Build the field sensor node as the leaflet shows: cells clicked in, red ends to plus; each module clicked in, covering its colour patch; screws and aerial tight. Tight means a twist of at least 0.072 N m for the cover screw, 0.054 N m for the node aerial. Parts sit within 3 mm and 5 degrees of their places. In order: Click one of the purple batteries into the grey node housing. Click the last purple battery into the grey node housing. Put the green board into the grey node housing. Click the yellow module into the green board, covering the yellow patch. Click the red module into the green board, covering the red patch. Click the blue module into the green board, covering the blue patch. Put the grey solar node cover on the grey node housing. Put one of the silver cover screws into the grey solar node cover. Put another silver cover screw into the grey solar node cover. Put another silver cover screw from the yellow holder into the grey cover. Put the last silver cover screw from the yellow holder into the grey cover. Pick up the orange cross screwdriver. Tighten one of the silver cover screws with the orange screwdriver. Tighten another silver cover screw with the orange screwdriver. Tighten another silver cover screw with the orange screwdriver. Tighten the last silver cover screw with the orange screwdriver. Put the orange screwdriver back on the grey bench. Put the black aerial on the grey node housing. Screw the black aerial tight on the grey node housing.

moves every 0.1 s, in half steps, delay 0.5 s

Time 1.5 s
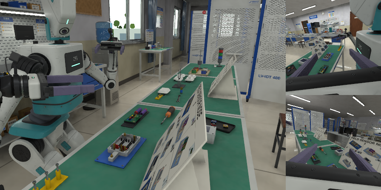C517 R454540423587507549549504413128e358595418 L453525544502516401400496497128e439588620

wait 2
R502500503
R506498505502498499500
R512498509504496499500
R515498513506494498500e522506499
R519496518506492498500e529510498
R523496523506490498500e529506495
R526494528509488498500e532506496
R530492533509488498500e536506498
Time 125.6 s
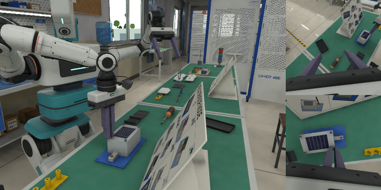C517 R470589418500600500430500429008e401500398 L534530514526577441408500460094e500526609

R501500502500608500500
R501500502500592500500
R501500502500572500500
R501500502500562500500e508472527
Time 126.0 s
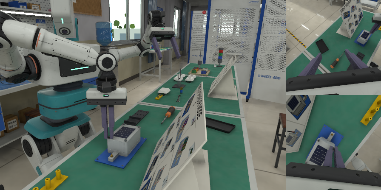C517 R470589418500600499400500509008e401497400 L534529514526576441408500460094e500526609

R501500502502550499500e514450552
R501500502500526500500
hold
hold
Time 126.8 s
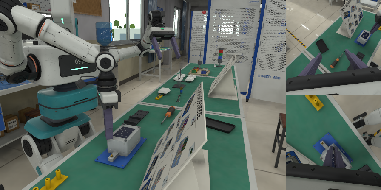C517 R470589418500600500469500595008e404487409 L534530514526576441408500460094e500526609

hold
hold
hold
hold
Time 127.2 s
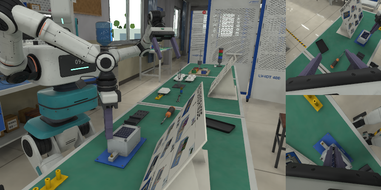C517 R470589418500600500469500595008e404487410 L534530514526576441408500460094e500526609

R500484500500490497500 L500522497501508502460
R500466500500476497500 L500550490501518502460
R501460502503450498500 L502578483503530500460
R501464504503426498532 L503598478503540500462
R499466506504414495500e476526465 L503608475503542500500
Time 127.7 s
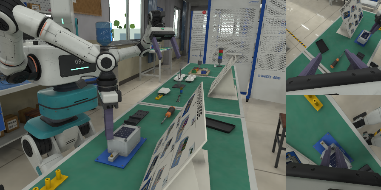C517 R470589418500600500469500595018e404487410 L534530514526576441408500460094e500526609

R499464508505408496500e479532463 L503608478503542500500
R496464508506408498500e488526474 L501608482504542499500
R497464510506408498500 L500612487504542499500e514506482
R495464514507406500500 L497612492504542499500e517506479
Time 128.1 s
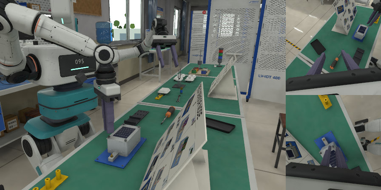C517 R470582419502600501443500582018e401486408 L535543511515578439403500476055e499529610

R494464515507406500500 L496604498503542498500e522512476
R494466515507408502500 L496586501502534499500e516512478
R492466516505408504500 L496560501502522499500
R491466517505406504500e524500512 L498530501502510499500
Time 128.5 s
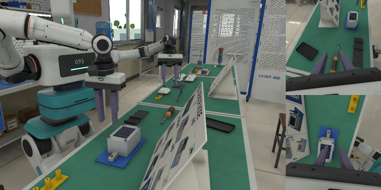C517 R470574420502600507403500526049e396492401 L535567506494580440400499509048e500533609

R489468516505406504500e528496517
R492466516504406505500e529496518
R492468516502408506500
R492470516500408507500
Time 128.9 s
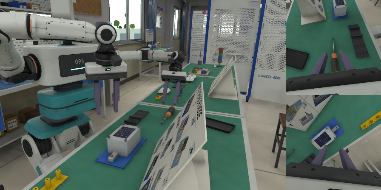C517 R468566424494599511410500456050e398495399 L534588506478581445407499537048e505535604

R491470514500406507500
R492470516499408508500e517478529
R492470516498408507500e506456541
R495468516498406507500e496452541
